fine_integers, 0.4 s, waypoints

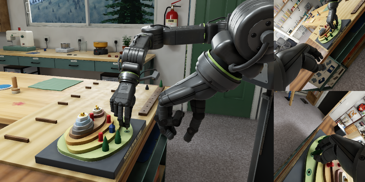R 548 41 76, 2 -2 -100, 50 87 0, 12, tips 12 26 104, 20 52 106, 5 49 106, -9 34 51, -18 34 46. L 510 330 183, 0 0 -100, -72 70 0, 15, tips 13 -25 105, 20 -54 105, 6 -53 106, -8 -34 56, -18 -33 50. Base. Camera 663 649 366, -22 -93 -30, -97 23 1
54764,4068,7568,8067,30135,-162,1237,1249,2565,10445,1994,5185,10562,481,4939,10626,-855,3445,5106,-1821,3362,4595,51025,32997,18316,12248,-28914,-16,1530,1297,-2540,10464,1997,-5359,10547,556,-5301,10560,-801,-3357,5556,-1830,-3270,4988,0,0,0

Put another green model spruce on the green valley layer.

54777,4078,6369,8054,30074,-178,0,1252,2988,10347,1961,5000,10516,478,4722,10548,-864,3462,5096,-1790,3360,4583,51040,33006,18301,12251,-28918,-31,1515,1298,-2528,10480,1948,-5302,10536,555,-5333,10568,-803,-3352,5553,-1813,-3317,4949,5,2,-1
